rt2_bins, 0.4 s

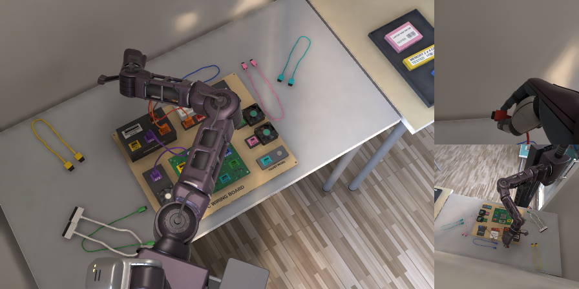R 394 -621 229, 26 -17 -95, 20 -95 23, 4, tips 7 26 105, 14 49 106, 5 37 55, -9 35 49, -18 34 45. Base. Camera -74 105 1583, 9 -39 -92, -95 -31 3

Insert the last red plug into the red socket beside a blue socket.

0 78 137 131 92 164 197 255 128 128 128 128 128 128 128 128 128 128 128 128 128 128 128 128 128 128
